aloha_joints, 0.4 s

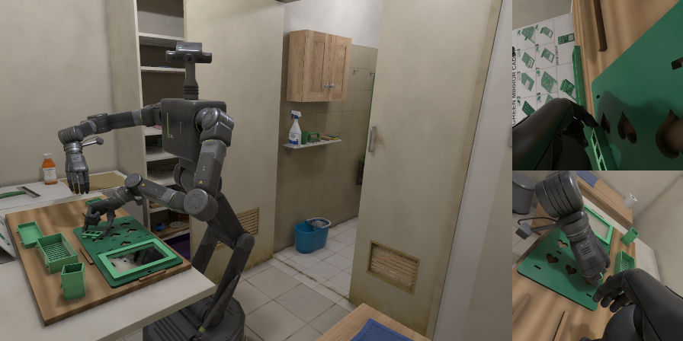R joints 75 48 -83 105 98 -55 -32, 422 -110 1005, 0 0 -100, 14 99 0, 49, tips 15 15 125, 21 79 126, 4 79 125, -12 79 122, -28 82 109. L joints 31 25 -69 111 -14 -74 10, 446 65 889, 55 46 -70, -64 77 -1, 42, tips 15 -7 124, 15 -84 126, 6 -44 74, -10 -40 66, -21 -39 60. Torso joints 390. Base. Camera 745 1244 1426, -65 -71 -26, -74 67 3
[0.536, 0.439, -1.204, 1.933, -0.247, -1.288, 0.176, 0.43, 0.015, -0.007, 0.124, 0.015, -0.084, 0.126, 0.006, -0.044, 0.074, -0.010, -0.040, 0.066, -0.021, -0.039, 0.060, 1.310, 0.844, -1.451, 1.829, 1.707, -0.968, -0.555, 0.51, 0.015, 0.015, 0.125, 0.021, 0.079, 0.126, 0.004, 0.079, 0.125, -0.012, 0.079, 0.122, -0.028, 0.082, 0.109, 0.390, 0.000, 0.000, 0.000]

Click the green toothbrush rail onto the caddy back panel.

[0.537, 0.439, -1.203, 1.935, -0.245, -1.290, 0.175, 0.25, 0.018, -0.048, 0.116, 0.019, -0.046, 0.116, 0.006, -0.044, 0.069, -0.010, -0.040, 0.061, -0.020, -0.040, 0.055, 1.310, 0.844, -1.451, 1.829, 1.707, -0.968, -0.555, 0.51, 0.015, 0.015, 0.125, 0.021, 0.079, 0.125, 0.004, 0.079, 0.125, -0.012, 0.078, 0.121, -0.028, 0.082, 0.109, 0.390, 0.000, 0.000, 0.000]
